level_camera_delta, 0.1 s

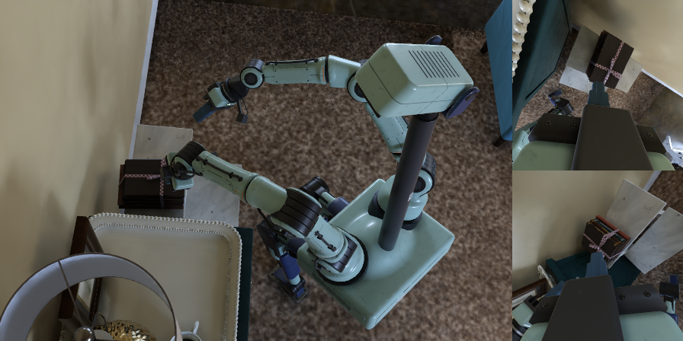R -16 1468 849, -65 73 -21, 56 65 52, 0. L -84 1460 640, -26 95 16, -25 -22 94, 0. Camera 2258, 9 90 42, 99 -10 0

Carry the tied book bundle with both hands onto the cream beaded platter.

R465528494494502516500 L485527500506477503500
